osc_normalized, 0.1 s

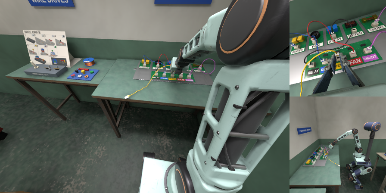R 653 30 892, 68 2 -73, 2 -100 -1, 15. Base. Camera -1 147 1287, 68 11 -73, 16 -99 0

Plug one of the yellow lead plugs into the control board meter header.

[-0.002, 0.003, -0.010, -0.001, 0.007, 0.007, 1.00, 0.000, 0.000, 0.000]
